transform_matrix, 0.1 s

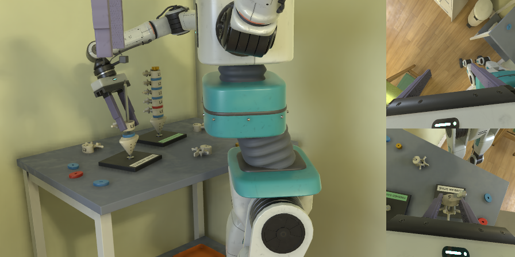R 376 -357 890, -37 22 -90, 51 86 0, 51. L 293 370 1212, 0 0 -100, 0 -100 0, 128. Base. Camera 154 1223 1287, 1 -97 -26, -100 0 -4
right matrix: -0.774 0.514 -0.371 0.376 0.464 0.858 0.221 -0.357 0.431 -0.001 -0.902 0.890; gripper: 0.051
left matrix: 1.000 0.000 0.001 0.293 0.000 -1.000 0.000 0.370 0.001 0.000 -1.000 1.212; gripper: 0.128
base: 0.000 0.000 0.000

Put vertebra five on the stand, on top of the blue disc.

right matrix: -0.775 0.513 -0.369 0.376 0.465 0.858 0.219 -0.357 0.429 -0.002 -0.903 0.880; gripper: 0.041
